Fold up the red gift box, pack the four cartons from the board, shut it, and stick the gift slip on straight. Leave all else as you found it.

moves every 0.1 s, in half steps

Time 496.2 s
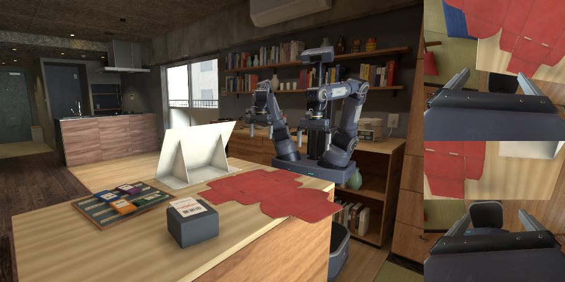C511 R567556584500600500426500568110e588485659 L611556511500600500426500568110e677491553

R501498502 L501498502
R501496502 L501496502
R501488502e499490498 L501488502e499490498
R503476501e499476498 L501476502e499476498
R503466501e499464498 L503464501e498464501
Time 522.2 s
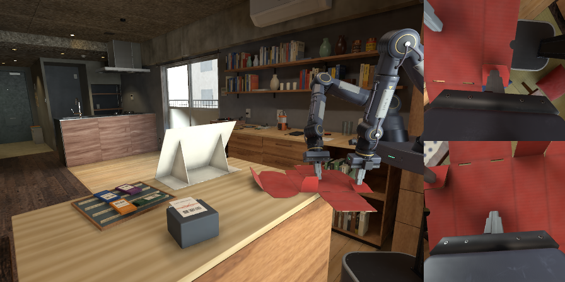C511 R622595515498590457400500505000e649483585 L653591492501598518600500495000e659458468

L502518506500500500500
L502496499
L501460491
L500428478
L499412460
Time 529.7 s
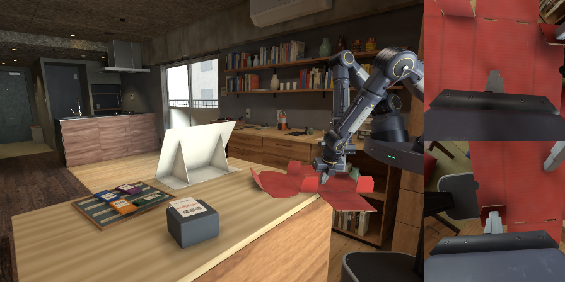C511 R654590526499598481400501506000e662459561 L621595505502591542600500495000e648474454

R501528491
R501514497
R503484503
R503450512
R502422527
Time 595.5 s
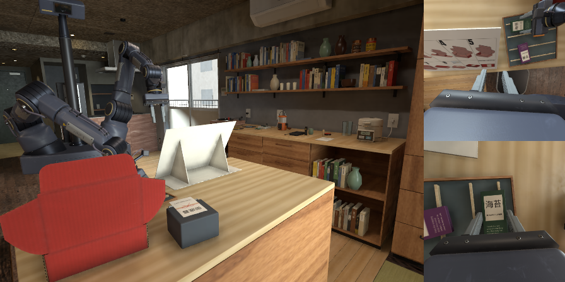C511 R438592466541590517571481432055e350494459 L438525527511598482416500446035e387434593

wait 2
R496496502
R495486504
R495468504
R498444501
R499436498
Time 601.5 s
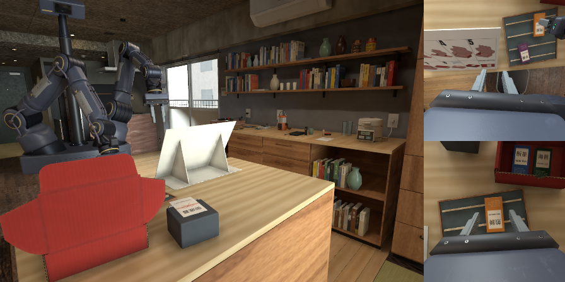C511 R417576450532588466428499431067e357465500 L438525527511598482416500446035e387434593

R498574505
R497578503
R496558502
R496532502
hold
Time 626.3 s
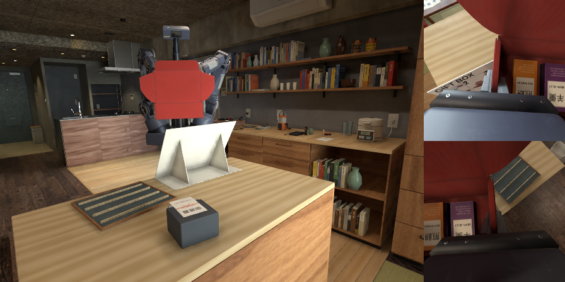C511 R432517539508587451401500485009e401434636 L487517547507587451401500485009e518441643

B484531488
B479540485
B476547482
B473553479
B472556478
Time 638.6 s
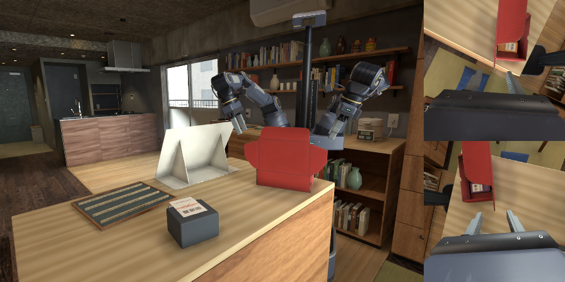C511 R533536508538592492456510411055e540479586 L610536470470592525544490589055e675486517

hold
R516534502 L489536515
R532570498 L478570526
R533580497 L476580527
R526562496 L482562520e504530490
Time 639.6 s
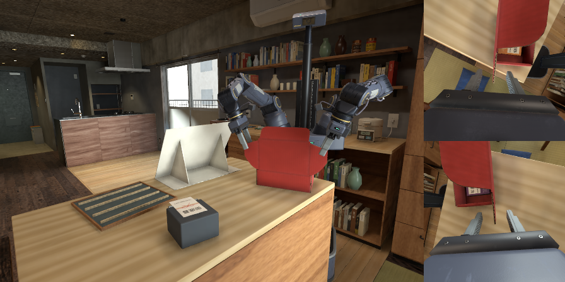C511 R539552507538592492456510411055e539481586 L604552475470592525544490589055e678492515

R501500502500500500460 L501498502498500501460
R501498502500500500460 L501498502500500500460
R501498502500500500460 L501498502500500500460
R502498504500500500462 L502498504500500500466
R502498504
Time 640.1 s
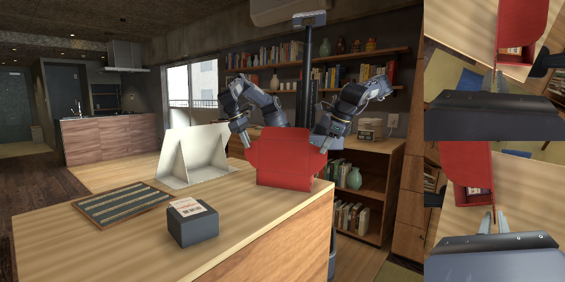C511 R539552507538592492456511411015e539481586 L604552475470592525544490589004e678491515

hold
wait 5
R502498504
hold
hold
hold
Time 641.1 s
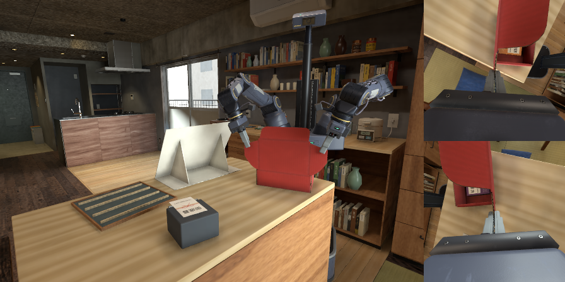C511 R539552507538592492456510411002e539481586 L604552475470592525544490589002e678491515

Le498516496
Le501526493
L501500502e503534492
Le501532493
R504498505501506502500 L502500506500494500500e509524494
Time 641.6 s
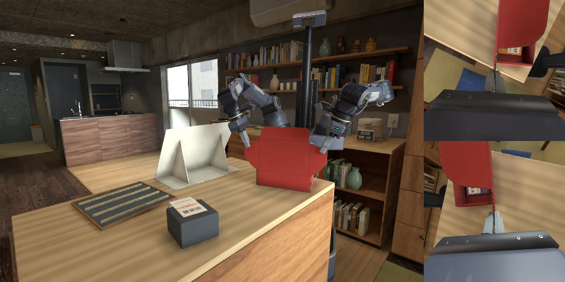C511 R539552507538592492455510411002e539481586 L604552475470592525544490589002e679497514

R507496512502528504500 L505498513499472498500e534500499
R514494518502550506500 L506496521498450496500e554476506
R520494522503568507500 L506496530498430494500e558460511
R526494522503578507500 L503496533497420493500e546448518
R532496521503588507500 L499496539495412493500
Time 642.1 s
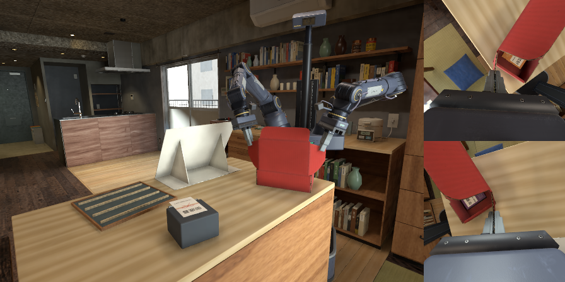C511 R543552511526594477419508442002e541465596 L606551480466594507496492600002e693489516

R539496521501592508500 L496498543493410494500
R540496518499588509500 L491498542492412497500
R540498514497584508500 L488500539492414497500e460428534
R539500510494580507500 L485502536492420501500e447444530
R536502509490572506500 L486504534489428505500e445452529
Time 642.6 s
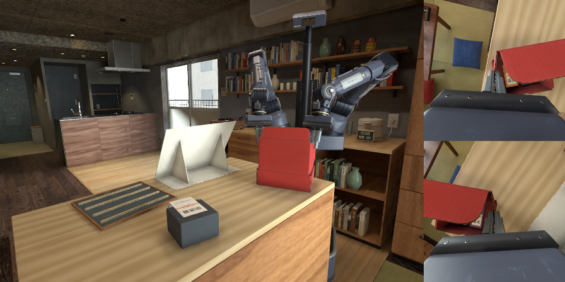C511 R553552516491593465403501526002e564448597 L603551491477593471421500561002e687468526

R533506512484556509500 L493506535484442509500e453460528
R528510517478540509500 L498510533479460513500
R524520527468520513500 L509518533470478516500
R522526534464506517500 L517524536463492520500
R522530539461500520500 L521528537460500518500
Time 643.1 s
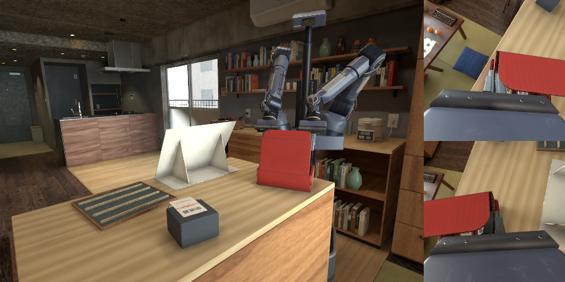C511 R560556522471578445413502549002e597445593 L604556500474578443408499540002e678458533

R520534533461500520500e654572448 L518532534462500518500e476534473
R516536530460500523500e636600441 L515536531459500521500
R513542527456500524500e623636435 L511542528455500523500
R511544526454498525500e611668438 L511544526453500523500
R507544523457496526500e588678451 L509544522456502520500e392598479
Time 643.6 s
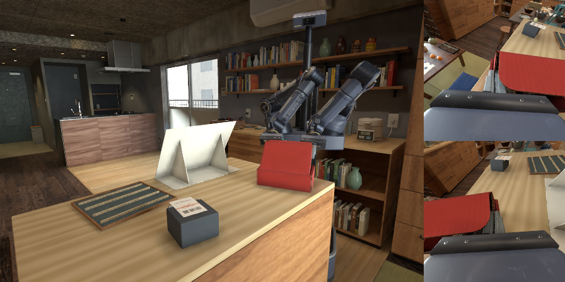C511 R563566529458542420412504547002e634476578 L608566507461542418409497541002e667477522

R505538517467494524500 L506534515467504514500e379552517
R501522513480496515500 L501516508481502506500e420520522
R500508506 Le472502511
R501502502498500501500
R503502501 L500498500
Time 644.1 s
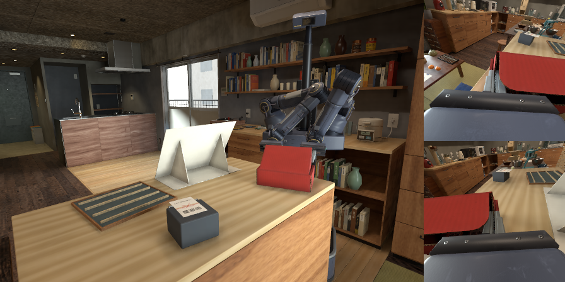C511 R563570531457528414411502545002e641496574 L609570509458529414410499543002e650484525

hold
hold
Re484490492
Re465476484
Re456474481
R502506499496498502500 L501504502498500501500e479502511
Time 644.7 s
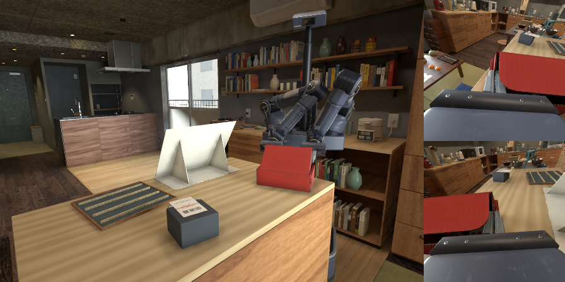C511 R563570531457528414411502546002e636492572 L609570508458529414410499543002e650484525

R502510499493498505500 L501510502493500503500e456508518
Le464508517
R502504499 L499502503
hold
L501500502500500500500
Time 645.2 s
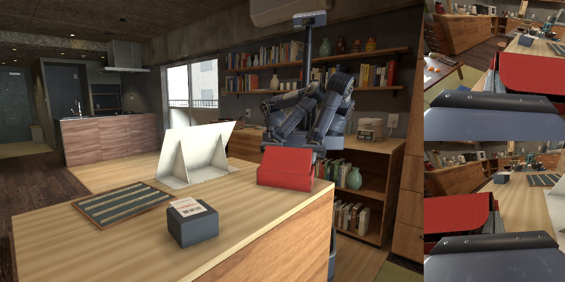C511 R564571531456524413411501545002e636495571 L609571508458526413410499543002e644486528

hold
hold
L499498503
hold
R500502500500500500528 L499498503500500500528
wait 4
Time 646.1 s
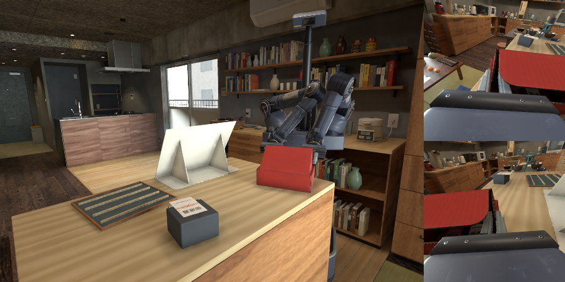C511 R564572531456524413411501545014e636496571 L609571508458525413410498543024e644486528

R501500502
hold
hold
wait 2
R503498507 L503498507
R507494517 L509494516e505506496
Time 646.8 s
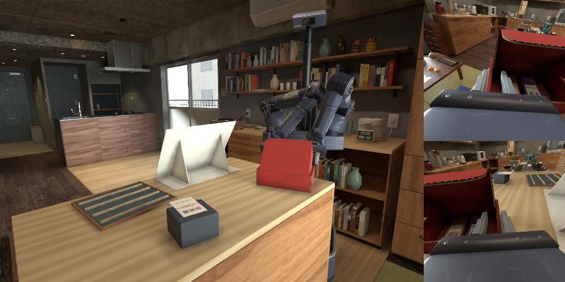C511 R564572532456524413411501545030e636496571 L609571509458526413410498543030e644486528

R513492527 L513492527e511510489
R518490534 L517490536e509516490
R515490533 L515490533e504512494
R508494520 L508492519
hold
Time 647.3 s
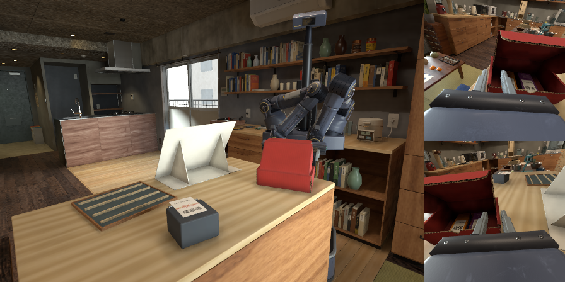C511 R567570538456524413411501545030e639495573 L612569515458526413410498543030e645488526

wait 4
L500500504
hold
L499500503
hold
hold
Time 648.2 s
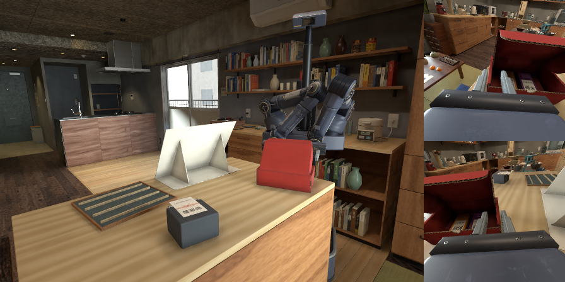C511 R567570538456524413411501545030e639495573 L612569515458525413410498543030e645488526

R473478519521498489540 L529482492513498480540
R447458541543498478540 L562466483527496459500e606376511
R450452548550500475540e414332539 L568460481531496455500e640372516
R468456537547500477540e422334573 L554470478534496460500e636392531
R476454527545500477540e414336602 L543472474533496465500e608400553
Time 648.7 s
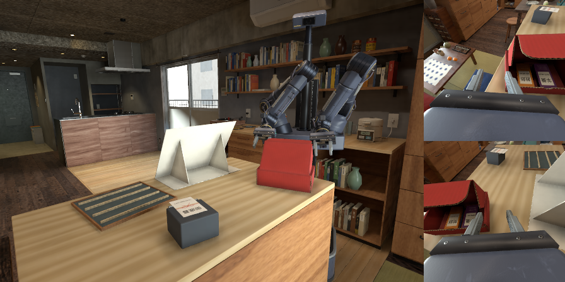C511 R558561545464557426410501545061e623463581 L625563511472554421411516542057e670464530

R486458519542498481527 L530480473534494471500
R496458510538498482500 L518482469534494478500
R500462506536498483500 L511486468536492481500
R499460503535496486500 L508486467534494482500
R497460497530492490500 L502490469531500485500
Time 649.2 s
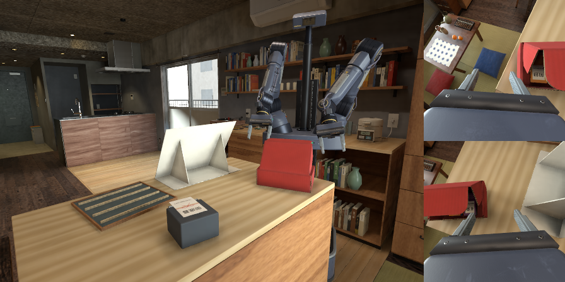C511 R557552548476582448410500543088e590435612 L630559503489578438412521543070e682449543

R499460492527490491500e373496569 L500492468529504486500
R503464492527488491500e422506536 L499492466527504487500e500504496
R510470492529482491500 L495492465525510488500
R514466481536468492500 L479496459524530490500
R518462469540454492500 L464502450522552495500
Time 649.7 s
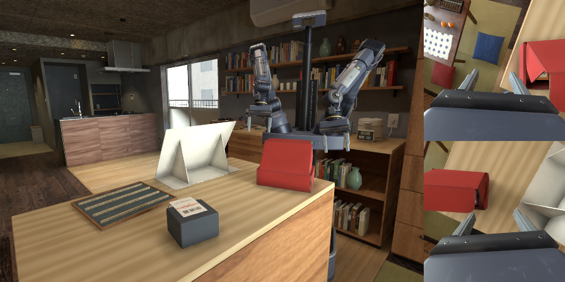C511 R557542545487594469405497531088e569436621 L628556493496592460418520553070e684451540

R525466460538446493500 L457504446516564502500
R528474458533440495500 L454504450513568506500
R537486457521436498500 L454504452511568506500
R542498455513432499500 L453504452511570506500
R546506453507432501500 L451504455510568504500
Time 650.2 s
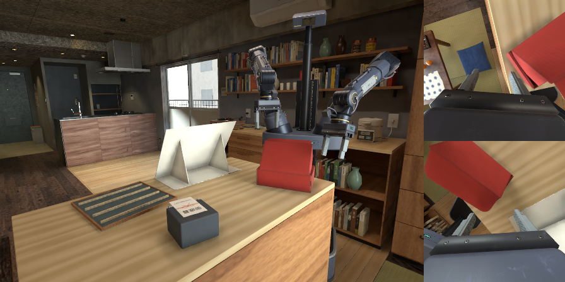C511 R564535533500600494403499477088e565442606 L616558479477596482461508592070e690469525

R545506451503432503500 L445506460509568505500
R546506453503434501500 L424512473508568510500
R546508453503432501500 L401518490507566512500
R545508451503432501500 L385526508503558514500
R544506454503436501500 L382536518501550513500
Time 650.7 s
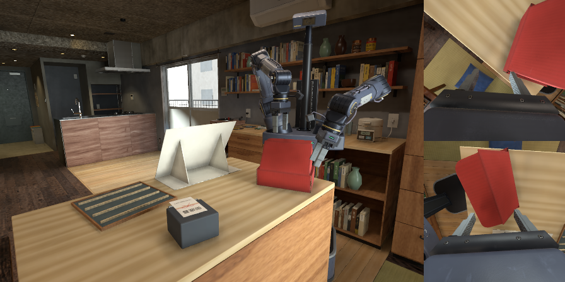C511 R578538519501600499441500420088e567451592 L593562472465593511526498596070e672494515

R528504473503460501500 L401560527500536511500
L424580535499522507500e428578508
L457578537497510503500
L481560534
L496536521
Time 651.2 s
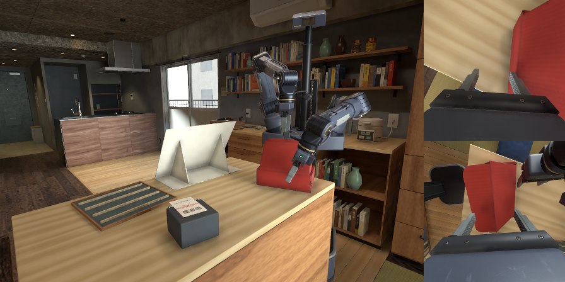C511 R581538515500600501456501410088e568454588 L575580480463591518545500589070e658510516

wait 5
L503498501
hold
hold
L501498502
hold
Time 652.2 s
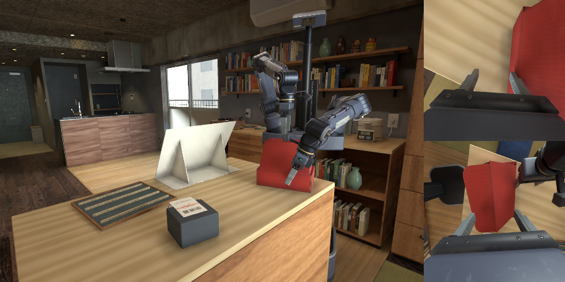C511 R581538515501600501455501410088e568454588 L575582480463591518544500590070e658510516

R502518504
R502554506498500501500
R503568507
R504552509
R505540511
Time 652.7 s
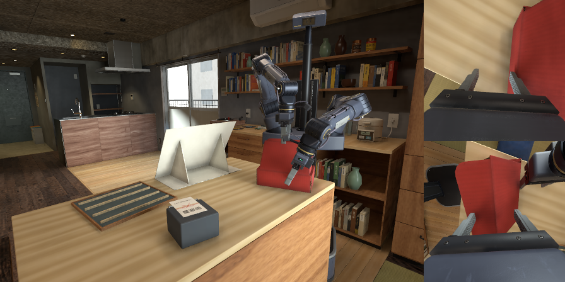C511 R582550516500600500455500411088e568456585 L575582480463591518544500590070e658510516

R504542509
R503548507
R502548504
R499544503
R498544501
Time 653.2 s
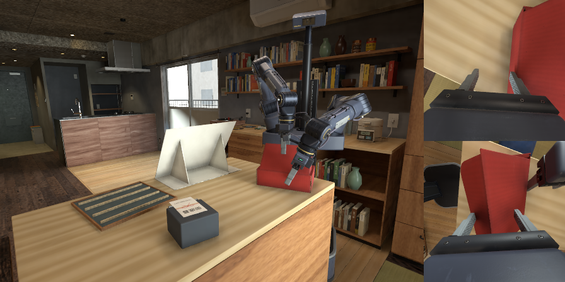C511 R583561517500600500455500410088e567460581 L575582480463591518544500590070e658510516

R497538499
R498534496
R499530498496500502500
R501528502494500502500
R500524506491500506500
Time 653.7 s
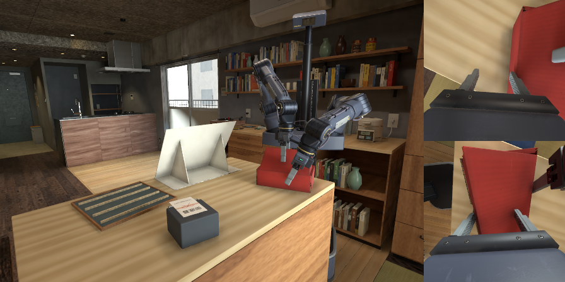C511 R582570517499600497455497411089e568463579 L575582480463591518544501590070e658510516

R500522506488500507500
R500522506486500508500
R502520504486500508500
R502518506
R503512507504500498500
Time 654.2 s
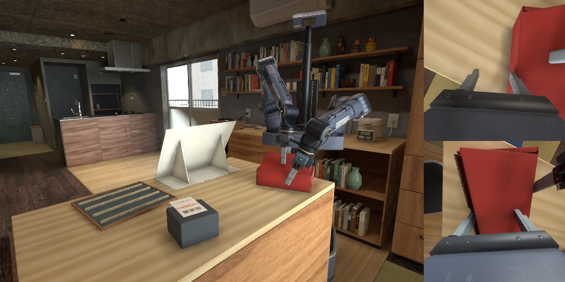C511 R583575517492599485456483412089e573460579 L575582480463591518544501590069e658511516

R504508509509500494500
hold
hold
hold
R502504510504500498521
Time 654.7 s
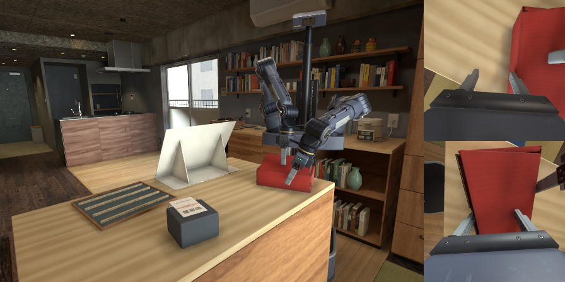C511 R583575518494599487456486411090e572461579 L575582480463591518544500590070e658510516

R503506514
R505506517506500498500
R508506519507500497500
R506506515507500497500
R503506507507500497500
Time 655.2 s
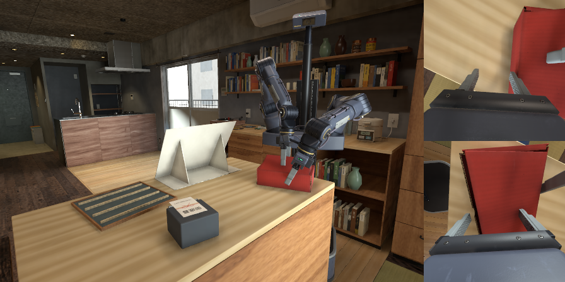C511 R584576521495599490456489411110e571461579 L575582480463591518544500590070e658510516

R502508506511500495500
R502512506512500493500
R502512506512500493500
R502512504510500494500
R501510502507500497500
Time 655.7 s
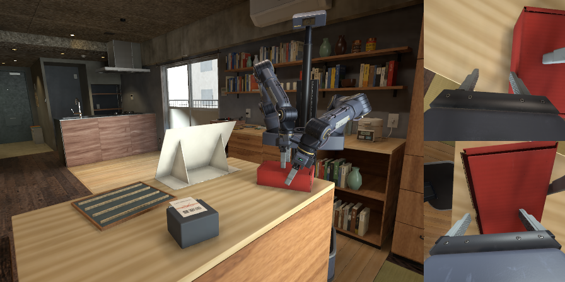C511 R584578521499600498456498410110e569465577 L575582480463591518544500590070e658510516

R501508502
hold
hold
hold
R499454503500500500460 L509466490500500500480
R494402500493500503460 L519430477
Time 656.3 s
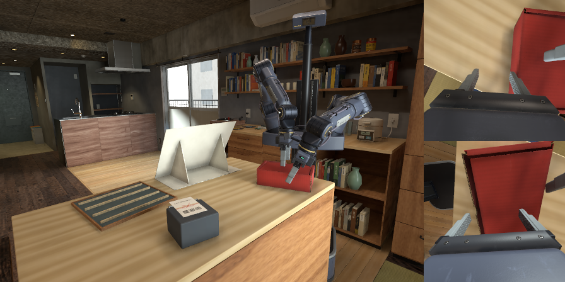C511 R584572521499600498455498411110e568464578 L576578478463591518544500590070e658509516

R480376499475500512460 L537406479499500498500
R468376500457500522500 L555404491498500496500
R458376498447500528460 L573410509497500493500
R456374498443500530460 L580420528495500487500
R449376501443500530460 L584428542491500484500e579420513
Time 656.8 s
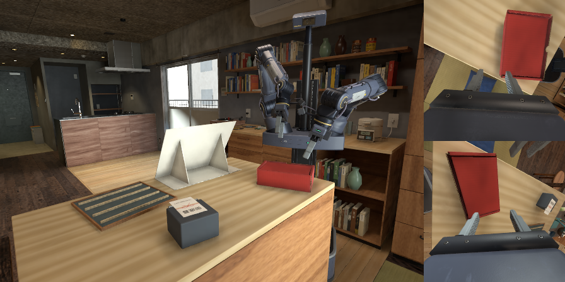C511 R574539520478587456461451422070e575441604 L593554480470594514544500590050e672491516

R444384505445500529500 L580436549491500484500
R450406510453500523500 L569448543494500485500
R457426511461500520500e540476557 L557458535497500488500
R458436513466500518500e526484543 L549464530498500490500
R458436515466500518500e488492544 L550462532495500489500
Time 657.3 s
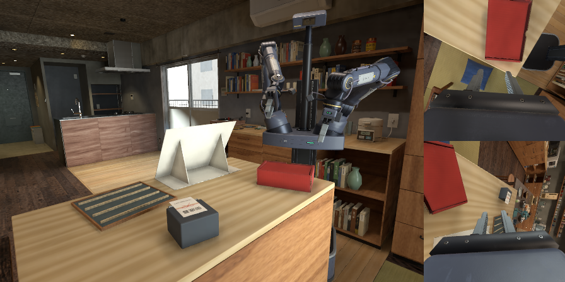C511 R561517522464559428474419447030e584432624 L610542489481598509544500590050e687474522

R453428517463500520500e447500550 L556456536493500488500
R448418517459500521500e439504551 L559452539495500487500
R462432513466500516500 L567448542495500487500
R485468506 L577442546493500483500
L586434552491502482500
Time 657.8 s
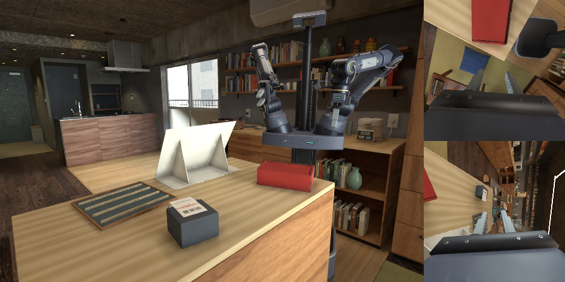C511 R552503525459535416485406469030e573432634 L626530499492600503544501590050e698459535

L586434552492502481500
R501498502 L564450541495500487500
L530476520
L506494504501500497500
L500500500
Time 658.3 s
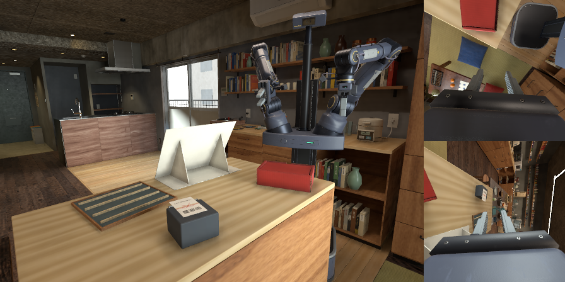C511 R553503525459534416485406469030e574432634 L639520507501600499544500590050e705449547

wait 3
R502498504
hold
R502498504
hold
hold
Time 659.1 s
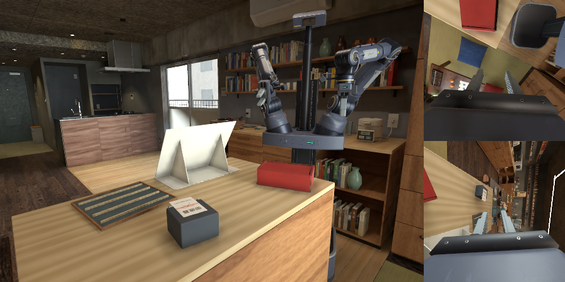C511 R553503525459534416485406469030e574432635 L639520507501600499544500590050e704449547

B500499500
B496495502
B491487506
L499496507 B484478511
B478470514
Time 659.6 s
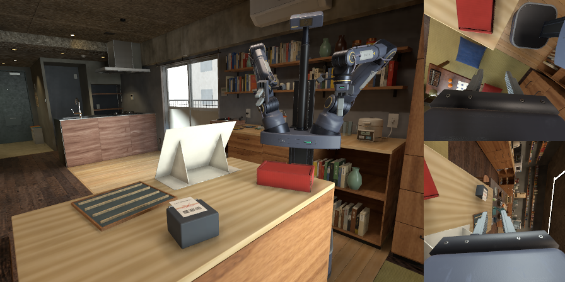C511 R552503530460535415486406469030e570432639 L638520514501600500542500591050e703449553

B473462518
B469455521
B466451523
B463447524
B462445525
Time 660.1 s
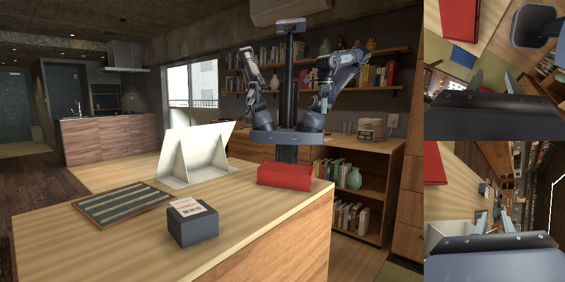C511 R545503550467534412488406468030e556432659 L632520540501600500535500594050e694449583

B460442527
B461443526
B464447524
B466452523
B469456521
